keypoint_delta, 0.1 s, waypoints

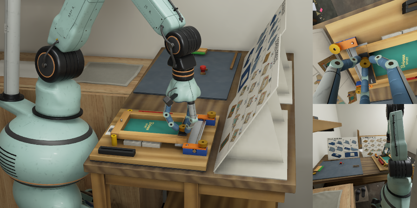R 56 688 1319, 0 100 0, -51 0 86, 23, tips 0 -19 147, 17 10 147, -17 10 147. Base. Camera 766, -1 42 91, 100 3 0

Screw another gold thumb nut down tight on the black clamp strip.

R501499500490500515508501485t500511494i483490491m516491491 B500500500
